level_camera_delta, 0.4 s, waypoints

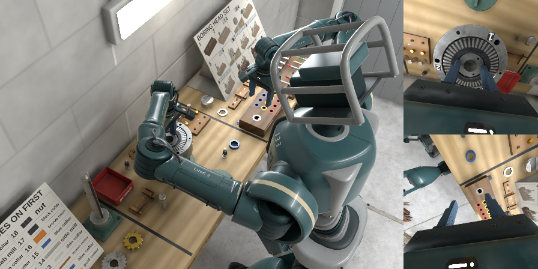R 198 1020 1046, 0 100 0, -71 0 71, 63. L -116 1067 909, 1 100 -1, -53 0 -85, 46. Base. Camera 1219, 0 76 65, 100 0 0

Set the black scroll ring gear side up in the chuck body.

R500500500500500500500 L501497500500500500481 B500500500
